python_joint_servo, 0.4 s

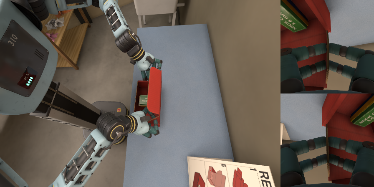R joints 46 46 -62 113 38 -64 -50, 533 -114 132, 56 25 -79, -39 92 2, 0, tips 19 -6 108, 19 6 108, -19 7 108, -19 -5 107. L joints 66 48 -85 112 42 -57 -41, 539 111 131, 56 -23 -79, 41 91 2, 0, tips 19 6 108, 19 -6 107, -19 -7 108, -19 5 108. Torso joints 792. Base. Camera 547 -218 682, -14 38 -91, 99 8 -12
right.servo_j([0.796, 0.801, -1.086, 1.975, 0.664, -1.123, -0.867])
right.gripper.move(0.000)
right.move_thumb(0.019, -0.006, 0.108)
right.move_index(0.019, 0.006, 0.108)
right.move_middle(-0.019, 0.007, 0.108)
right.move_ring(-0.019, -0.005, 0.107)
left.servo_j([1.146, 0.838, -1.480, 1.948, 0.726, -1.003, -0.716])
left.gripper.move(0.000)
left.move_thumb(0.019, 0.006, 0.108)
left.move_index(0.019, -0.006, 0.107)
left.move_middle(-0.019, -0.007, 0.108)
left.move_ring(-0.019, 0.005, 0.108)
torso.move(0.792)
base.move(0.000, 0.000, 0.000)

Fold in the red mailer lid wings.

right.servo_j([0.753, 0.595, -1.097, 1.962, 0.329, -1.456, -0.366])
right.move_thumb(0.019, 0.004, 0.101)
right.move_index(0.019, -0.010, 0.092)
right.move_middle(-0.019, -0.010, 0.091)
right.move_ring(-0.019, 0.009, 0.095)
left.servo_j([1.080, 0.640, -1.440, 1.926, 0.485, -1.384, -0.195])
left.move_thumb(0.019, -0.005, 0.098)
left.move_index(0.019, 0.009, 0.093)
left.move_middle(-0.019, 0.009, 0.092)
left.move_ring(-0.019, -0.009, 0.093)
